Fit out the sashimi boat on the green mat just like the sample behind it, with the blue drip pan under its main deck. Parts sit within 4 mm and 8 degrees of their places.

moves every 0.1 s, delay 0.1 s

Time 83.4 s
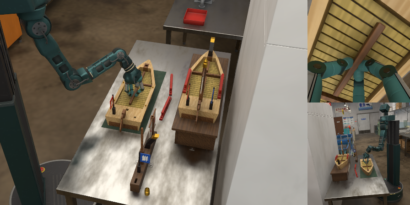C539 R478811640498600499403499522004t500481651i505503651m495503651e407768612

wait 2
Rt500514493i480489486m519489486
Rt500501500i499500500m501500500
Rt500499500i501500500m499500500
Rt500499500i501501500m499501500
Rt500499499i501501499m499501499
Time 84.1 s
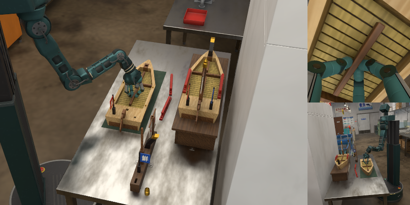C539 R478811640499600499403499522009t500478651i507504652m493504652e406768612

Rt500498499i501501499m499501499
Rt500490500i511506500m489506500
Rt500484501i519511500m483510500
Rt500489502i517510501m485509501
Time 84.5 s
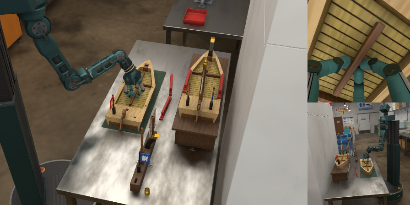C539 R478812640499600499403499522028t500469651i515509652m485509652e406768612

Rt500496501i510506501m490506501
Rt500500501
Rt500501500
Rt500505500
hold
